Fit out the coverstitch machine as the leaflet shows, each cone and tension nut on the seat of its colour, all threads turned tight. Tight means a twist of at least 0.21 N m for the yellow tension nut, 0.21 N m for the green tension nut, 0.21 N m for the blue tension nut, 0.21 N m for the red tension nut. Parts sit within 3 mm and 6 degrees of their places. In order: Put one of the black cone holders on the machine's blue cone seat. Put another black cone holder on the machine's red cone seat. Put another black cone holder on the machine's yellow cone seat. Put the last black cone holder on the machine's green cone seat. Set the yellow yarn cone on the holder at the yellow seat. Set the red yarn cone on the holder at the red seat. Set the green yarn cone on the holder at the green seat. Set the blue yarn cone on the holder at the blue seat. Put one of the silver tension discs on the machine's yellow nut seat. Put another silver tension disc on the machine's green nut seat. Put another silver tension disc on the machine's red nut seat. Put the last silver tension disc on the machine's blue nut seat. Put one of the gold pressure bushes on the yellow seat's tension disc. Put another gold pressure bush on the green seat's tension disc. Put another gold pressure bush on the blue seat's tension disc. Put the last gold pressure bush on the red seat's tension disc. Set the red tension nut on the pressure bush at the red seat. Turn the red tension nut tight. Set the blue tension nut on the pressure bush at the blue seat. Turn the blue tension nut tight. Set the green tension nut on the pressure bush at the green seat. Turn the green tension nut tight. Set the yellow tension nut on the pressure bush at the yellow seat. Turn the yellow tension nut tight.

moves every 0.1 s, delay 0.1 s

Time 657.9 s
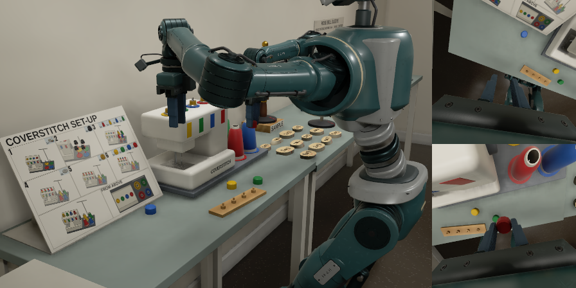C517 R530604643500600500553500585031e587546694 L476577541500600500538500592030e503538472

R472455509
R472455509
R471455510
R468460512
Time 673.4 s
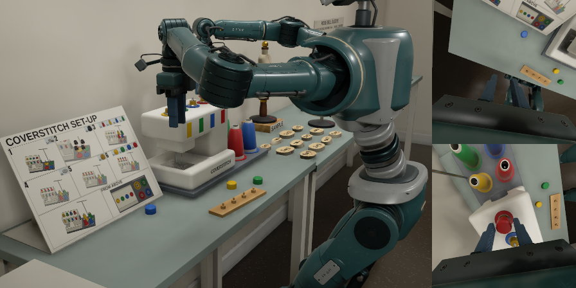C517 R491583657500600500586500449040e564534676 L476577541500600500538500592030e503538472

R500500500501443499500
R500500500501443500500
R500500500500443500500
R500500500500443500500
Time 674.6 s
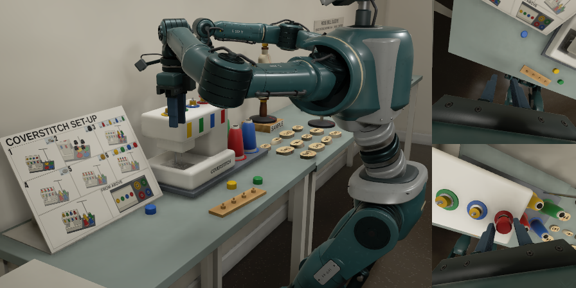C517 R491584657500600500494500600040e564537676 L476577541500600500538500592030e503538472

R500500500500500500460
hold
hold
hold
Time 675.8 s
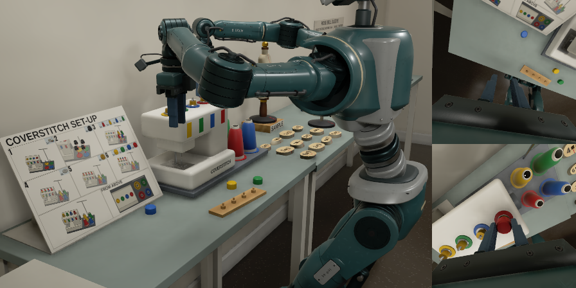C517 R491584657501600501589499546031e564534676 L476577541500600500538500592030e503538472

R500500500499557501500
R500500500499557501500
R500500500499557501500
R500500500500557501500
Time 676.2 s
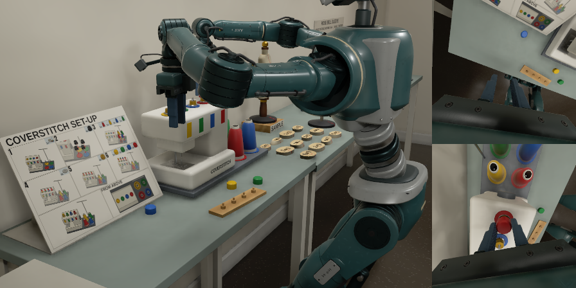C517 R491584657501600500597499475031e564534675 L476577541500600500538500592030e503538472

R500500500500557501500
R500500500500556501500
R500500500500557501500
R500500500500557501500
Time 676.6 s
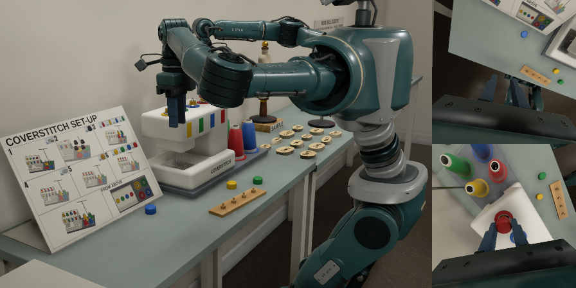C517 R491584657500600499539499408031e564533676 L476577541500600500538500592030e504538472

R500500500500557500500
R500500500500557500500
R500500500500558500500
R500500500500558500500
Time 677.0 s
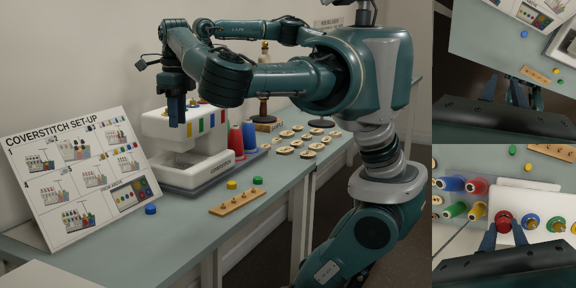C517 R491584657500600500459500409031e564532676 L476577541500600500538500592030e504538472

R500500500500557500500e501495499
R500500500499558500500
R500500500499557501500
R500500500500557501500
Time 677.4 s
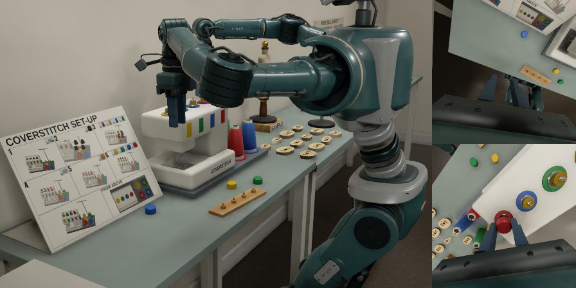C517 R491584657500600500405500470031e564531675 L476577541500600500538500592030e504538472

R500500500500557501500
R500500500499558501500
R500500500499557501500e500493499
R500500500500556501500
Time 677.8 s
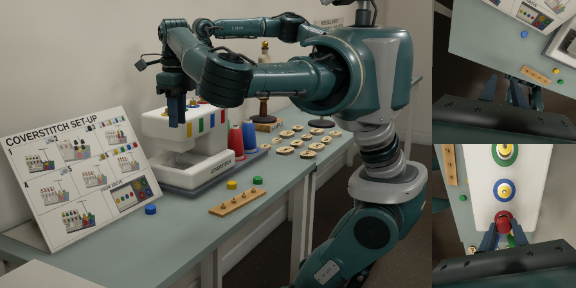C517 R491584657500600500413500550031e565529675 L476577541500600500538500592030e504538472

R500500500500544500500
R500500500500523500500
hold
hold
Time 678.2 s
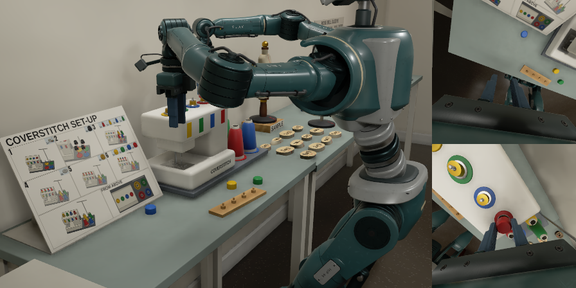C517 R491584657500600500448500586031e565527674 L476577541500600500538500592030e504538472

hold
R500500500500500500510
R500500500500500500509
hold
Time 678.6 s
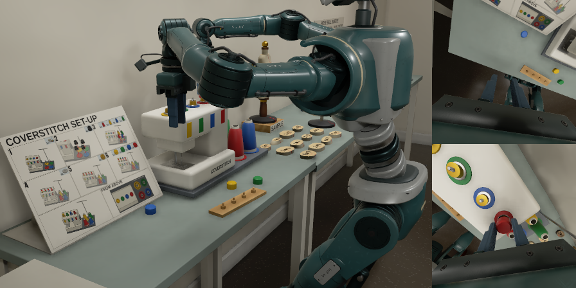C517 R491584657500600500449500586040e565527674 L476577541500600500538500592030e504538472

hold
R500500500500487500500
R500500500500466500500
R500500500500450500500
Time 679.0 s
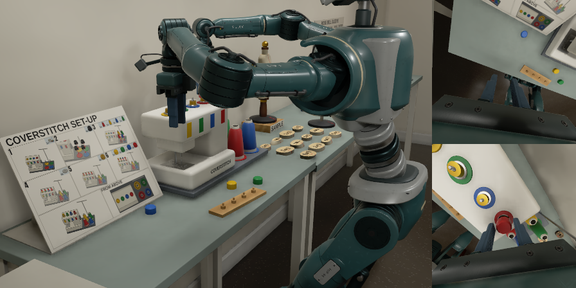C517 R491584657500600500438500578040e565528675 L476577541500600500538500592030e504538472

R500500500501444500500
R500500500501444500500
R500500500500444500500
R500500500500443500500
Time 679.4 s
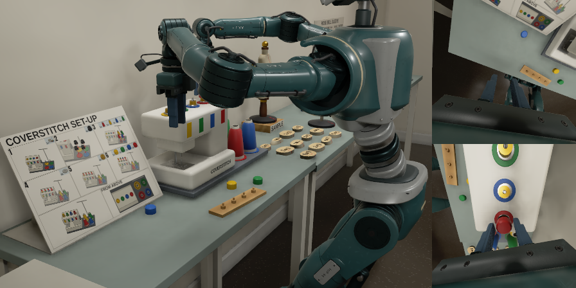C517 R491584657500600500401500511040e564530675 L476577541500600500538500592030e504538472

R500500500500443500500
R500500500501443500500
R500500500501444500500
R500500500500443500500
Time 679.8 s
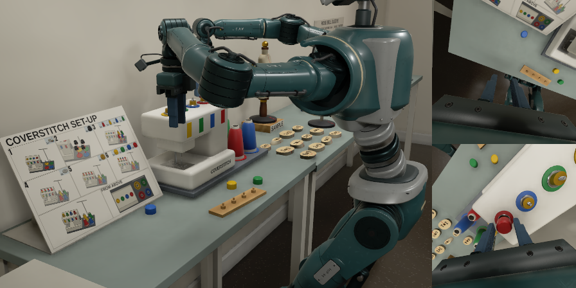C517 R491584657500600500424500435040e564532676 L476577541500600500538500592030e504538472

R500500500500443500500
R500500500500443500500
R500500500501444500500
R500500500501444500500
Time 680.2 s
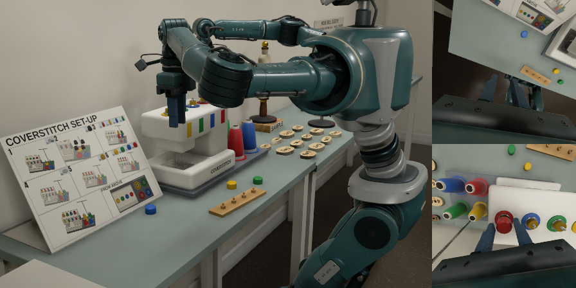C517 R491584657500600500497500400040e564533676 L476577541500600500538500592030e504538472

R500500500500444500500
R500500500500444500500
R500501500501444500500
R500500500501444500500
